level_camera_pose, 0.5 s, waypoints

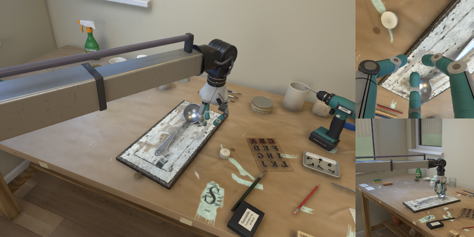R 147 516 690, 0 100 0, -94 0 35, 28, tips 0 -22 147, 19 11 147, -19 11 146. Camera 1439, 4 60 80, 100 -7 0
R537629423500600500406500535028t500500500i500500500m500500500

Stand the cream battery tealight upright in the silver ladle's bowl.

R553629410501600499403501525029
